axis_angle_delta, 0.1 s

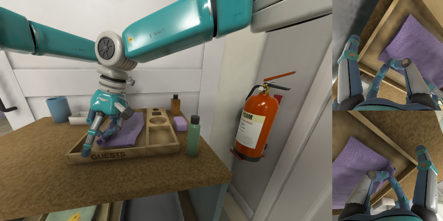R 441 167 40, -4 31 -95, 0 95 31, 2, tips 0 -5 121, 76 0 122, 0 11 121, -83 0 119. L 631 198 45, 1 -5 -100, 1 -100 5, 1, tips 0 9 121, 75 0 122, 0 -5 120, -75 0 122. Base. Head -1 20. Camera 170 -1 208, 94 -2 -34, -2 -100 0

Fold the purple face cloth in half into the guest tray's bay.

right position: -0.1 0.8 -0.8; rotation: 1.00 -0.01 0.01 1.3; gripper: 0.0; thumb: 0.0 1.1 -0.8; index: 0.0 0.0 0.0; middle: 0.0 -1.7 -1.1; ring: -0.2 0.0 -0.2
left position: -0.1 0.8 -0.8; rotation: 0.92 0.39 0.08 0.8; gripper: 0.0; thumb: 0.0 -1.2 -0.7; index: 0.1 0.0 0.0; middle: 0.0 1.5 -0.9; ring: 0.0 0.0 0.0
base: 0.0 0.0 0.0
